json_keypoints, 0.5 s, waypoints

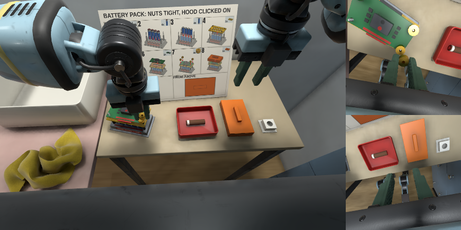R 447 -193 1022, 1 1 -100, 0 -100 -1, 35. L 425 70 922, 1 0 -100, 7 -100 0, 18. Base. Head -3 58. Camera 182 -3 1298, 53 -3 -84, -5 -100 0
{"right": {"points": [445.9, -194.0, 1142.3, 446.7, -165.6, 1022.5, 447.0, -220.9, 1022.1]}, "left": {"points": [423.9, 70.5, 1042.4, 426.5, 51.1, 922.5, 423.9, 89.0, 922.3]}, "base": [0.0, 0.0, 0.000], "head": [-0.050, 1.006]}

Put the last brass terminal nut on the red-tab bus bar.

{"right": {"points": [446.1, -193.9, 1141.1, 446.7, -165.6, 1021.3, 447.0, -220.8, 1020.9]}, "left": {"points": [450.5, 140.6, 1042.8, 465.9, 133.1, 922.9, 436.8, 148.4, 922.7]}, "base": [-0.5, 0.1, 0.000], "head": [-0.050, 1.004]}
